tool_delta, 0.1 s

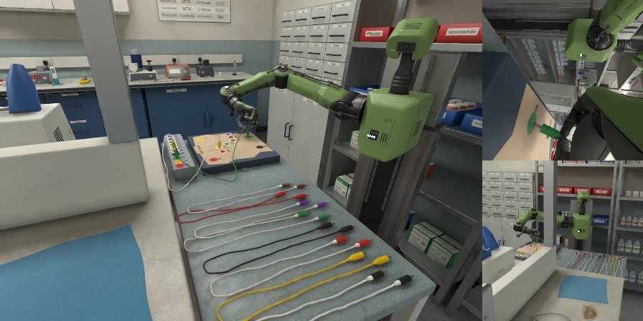R 30 339 963, -8 52 -85, 99 -9 -15, 0, tips 18 37 106, 19 53 108, 7 45 63, -10 44 56. Base. Camera 411, 0 45 89, 100 -1 0

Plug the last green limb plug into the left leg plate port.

R503499502500500500500t501507497i501494497m500500500r500500500 B500500500
